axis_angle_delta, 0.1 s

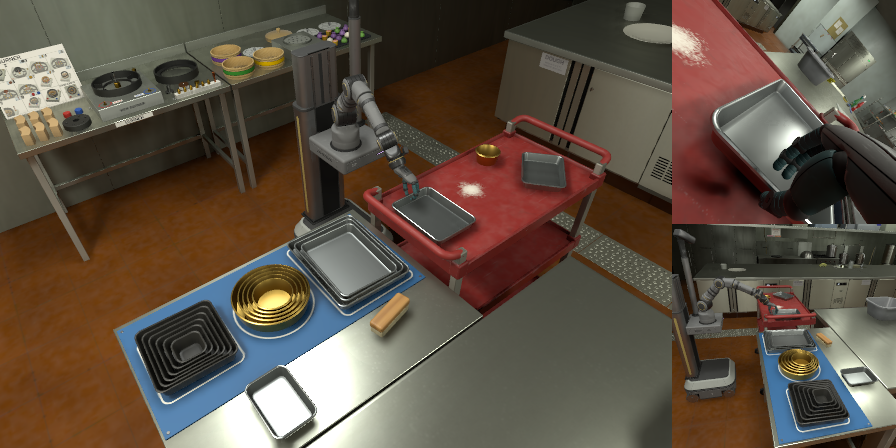R 635 -136 901, 10 0 -99, 99 -3 10, 24, tips 12 21 105, 18 57 105, 3 58 105. Base. Camera 1623 -1149 1990, -62 42 -66, 59 80 -5

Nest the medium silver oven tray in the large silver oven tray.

position: 0.5 0.0 -1.9; gripper: 2.4; thumb: 0.0 0.0 0.0; index: 0.0 0.0 0.0; middle: 0.0 -0.1 0.0
base: 0.0 0.0 0.0
